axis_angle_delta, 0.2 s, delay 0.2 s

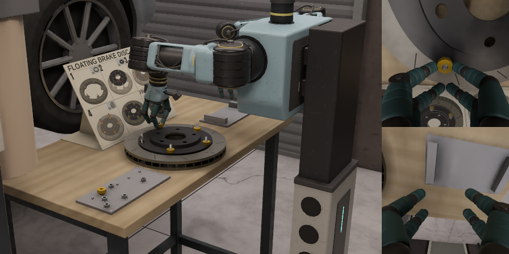R 382 -324 968, -10 -2 -99, 17 -99 0, 59, tips 19 -37 131, 19 38 131, -19 37 131, -19 -37 131. L 516 -46 911, 10 0 -99, -2 100 0, 18, tips 19 17 131, 19 -18 131, -19 -8 128, -19 9 128. Base. Camera -565 1375 1546, 52 -78 -35, -84 -55 0

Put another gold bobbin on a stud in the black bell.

right position: 0.0 0.0 0.0; gripper: 5.8; thumb: 0.0 0.0 0.0; index: 0.0 0.0 0.0; middle: 0.0 0.0 0.0; ring: 0.0 0.0 0.0
left position: 0.0 0.0 -0.8; rotation: -0.63 -0.73 -0.27 0.1; gripper: 0.4; thumb: 0.0 -0.2 0.0; index: 0.0 0.3 -0.1; middle: 0.0 -0.6 0.2; ring: 0.0 0.6 0.2
base: 0.0 0.0 0.0
